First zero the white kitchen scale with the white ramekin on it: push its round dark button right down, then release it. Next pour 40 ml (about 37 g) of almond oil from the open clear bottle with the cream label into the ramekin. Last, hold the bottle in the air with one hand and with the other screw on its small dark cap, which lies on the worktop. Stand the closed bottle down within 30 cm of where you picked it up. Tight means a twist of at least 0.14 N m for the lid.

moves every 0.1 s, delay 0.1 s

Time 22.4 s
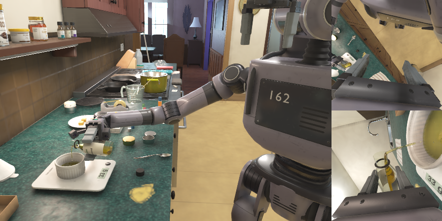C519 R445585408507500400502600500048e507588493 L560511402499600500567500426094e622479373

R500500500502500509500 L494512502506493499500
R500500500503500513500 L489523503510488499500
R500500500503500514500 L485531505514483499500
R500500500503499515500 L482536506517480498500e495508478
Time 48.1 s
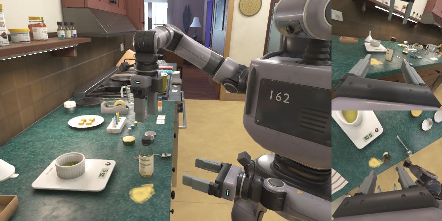C519 R488566423499600500543500590059e504511492 L519596399411500545545500589085e626593332

done
